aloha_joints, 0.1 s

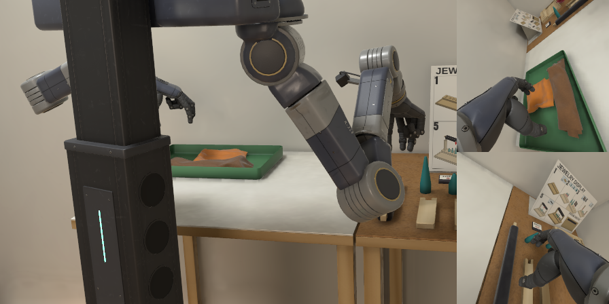R joints 65 35 -60 118 29 -94 14, 457 -269 913, 0 0 -100, 100 0 0, 80, tips 15 -1 125, 24 94 125, 6 94 125, -10 40 66, -21 39 60. L joints 85 72 -76 78 104 -73 -66, 474 433 927, 15 -1 -99, -63 77 -10, 80, tips 15 1 124, 24 -94 126, 6 -94 125, -10 -40 66, -22 -39 59. Torso joints 549. Base. Camera -875 -887 1281, 75 62 -24, 63 -78 -7
[1.477, 1.251, -1.335, 1.353, 1.824, -1.280, -1.153, 0.83, 0.015, 0.001, 0.124, 0.024, -0.094, 0.126, 0.006, -0.094, 0.125, -0.010, -0.040, 0.066, -0.022, -0.039, 0.059, 1.130, 0.615, -1.047, 2.053, 0.511, -1.637, 0.249, 0.83, 0.015, -0.001, 0.125, 0.024, 0.094, 0.125, 0.006, 0.094, 0.125, -0.010, 0.040, 0.066, -0.021, 0.039, 0.060, 0.549, 0.000, 0.000, 0.000]

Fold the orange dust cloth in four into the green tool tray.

[1.603, 1.284, -1.363, 1.506, 1.807, -1.305, -0.978, 0.83, 0.015, 0.000, 0.124, 0.024, -0.094, 0.126, 0.006, -0.094, 0.125, -0.010, -0.040, 0.066, -0.021, -0.039, 0.059, 1.130, 0.615, -1.047, 2.053, 0.511, -1.637, 0.249, 0.83, 0.015, 0.000, 0.124, 0.024, 0.094, 0.125, 0.006, 0.095, 0.125, -0.010, 0.040, 0.066, -0.021, 0.039, 0.059, 0.549, 0.000, 0.000, 0.000]
